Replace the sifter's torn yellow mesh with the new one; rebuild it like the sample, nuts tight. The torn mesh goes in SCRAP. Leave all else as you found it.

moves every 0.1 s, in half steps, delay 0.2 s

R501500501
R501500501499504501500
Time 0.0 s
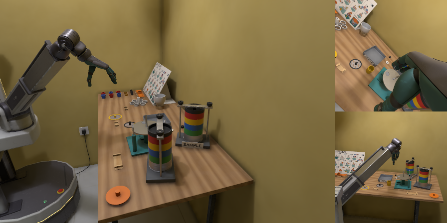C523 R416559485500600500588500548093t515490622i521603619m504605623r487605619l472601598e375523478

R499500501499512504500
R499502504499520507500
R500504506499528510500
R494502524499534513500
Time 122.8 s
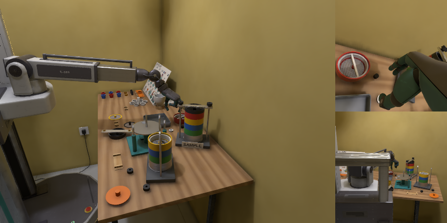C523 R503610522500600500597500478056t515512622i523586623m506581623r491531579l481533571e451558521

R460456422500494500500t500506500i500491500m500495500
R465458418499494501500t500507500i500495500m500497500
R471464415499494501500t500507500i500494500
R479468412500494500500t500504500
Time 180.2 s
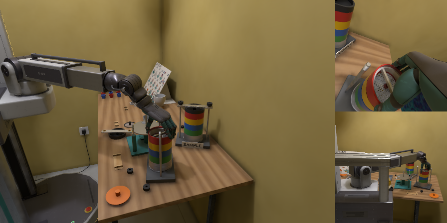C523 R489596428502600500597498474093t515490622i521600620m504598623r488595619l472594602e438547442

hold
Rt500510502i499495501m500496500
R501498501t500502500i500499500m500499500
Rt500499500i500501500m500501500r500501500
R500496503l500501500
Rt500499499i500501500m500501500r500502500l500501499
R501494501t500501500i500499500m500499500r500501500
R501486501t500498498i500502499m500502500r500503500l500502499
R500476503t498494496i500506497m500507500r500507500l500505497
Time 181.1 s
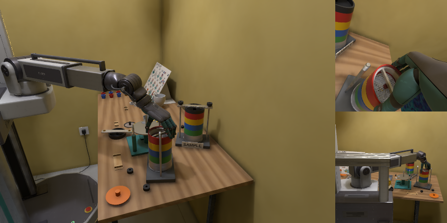C523 R489596428502600500597498474093t515488621i521601620m504600623r488596619l472594602e438546443

R500472506t503489494i500511495m500514496r500513497l500507496
R499476510500496500500t498492496i500510495m500513495r500515495l500511493
R493482523499486499500t500496498
R484488539500476500500t499501500i500502498m500503498
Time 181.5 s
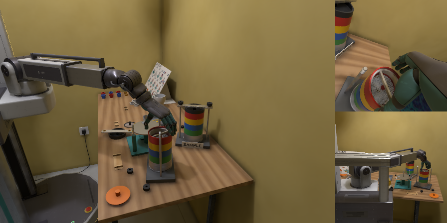C523 R489591428502600500597498474093t515483618i521607617m504606622r488604619l472599600e438542443

R478492552500470500500t501502501l500504497
R474494560500464500500
R471496563500462500500t500501501
R470500561501462501500
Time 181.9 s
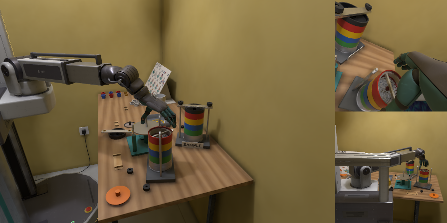C523 R485588435502600500599498489093t515480616i521612614m504614618r487614614l472608594e434540446

R468502560500462503500
R467504559500462503500
R466506556501462501500
R466508556501462501500
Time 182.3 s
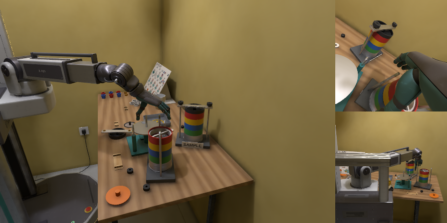C523 R479588449502600500598498518093t515481617i521612614m504614618r487614614l472609593e428540450

R464512556501460501500
R459516555501460501500
R459518552500462503500
R461520551500462503500
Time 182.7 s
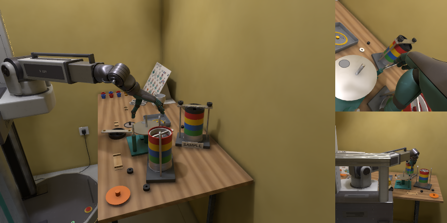C523 R471590461502600500589498546093t515481617i521612613m504614618r487614614l472609593e424541455

R459524549501462501500
R456528547500462500500
R456530544499462501500
R454532542500462503500
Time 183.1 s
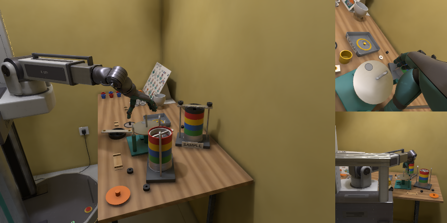C523 R462594471501600500572499569093t515481617i521612613m504614618r488614614l472609593e420545459

R454534540500462503500
R454538537500462503500
R457540534501462501500
R457542534501462501500
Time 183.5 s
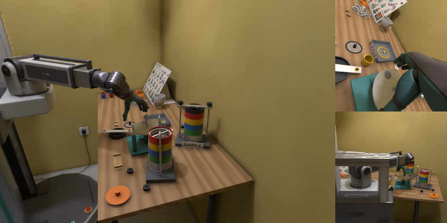C523 R451601480501600500550499587093t515481617i521612613m504614618r487614614l472609593e417550464

R457544531499462501500
R455544530499462501500
R456546528499462501500
R456548528500462503500
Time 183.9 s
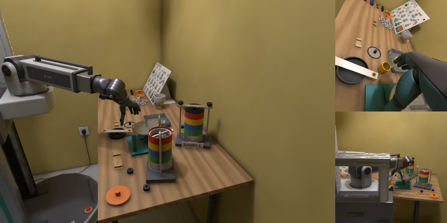C523 R441610488501600500523500597093t515481617i521612613m504614618r487614614l472609593e415557468

R458546527501462501500
R458546527500462500500
R456546528499462501500
R459544528499464501500
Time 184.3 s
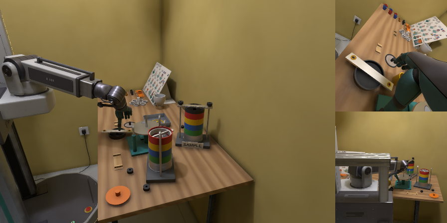C523 R432620493501600500494500600093t515481617i521612613m504614618r487614614l472609593e413565473

R469534523500472500500
R478524518500480500500
R489512509500490503500
hold
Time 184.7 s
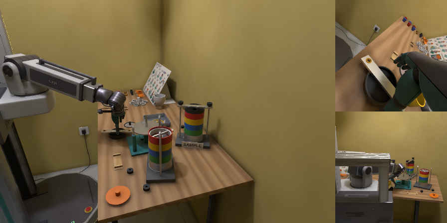C523 R423629499501600500469501595093t515481617i521612613m504614618r487614614l472609593e411573480

R501500501500500500500
hold
R501502501
R503510500
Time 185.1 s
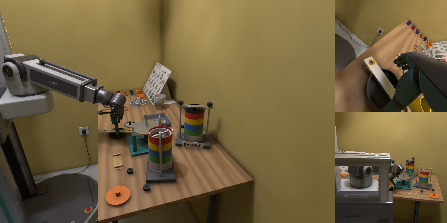C523 R421631500501600500464500593093t515481617i521612613m504614618r487614614l472609593e411574481

R503520500
R503524500
R503524500t500502501m500497501r500498501l500499501
R503524500t500506503i500496503m500494503r500494503l500496503
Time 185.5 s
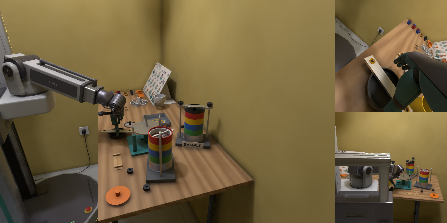C523 R421633500501600500464500593093t515481617i521612613m504614618r487614614l472609593e411576481

R501522501t500509505i500493505m500491505r500491505l500493505
R501512501t500511504i500490506m500489504r500489504l500491506
Ri500489504m500489502r500489502
Rt500498498i500494502m500496500r500493501
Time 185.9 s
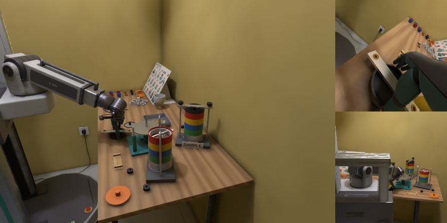C523 R421638500501600500464500593093t515485620i521609616m504609620r488609617l472606595e412580481

Rt500492496i500501500m500497500r500496500l500498501
Rt500500499i500501500m500497500r500497500l500496502
Rt500506501i500497501m500496501
Rt500509503
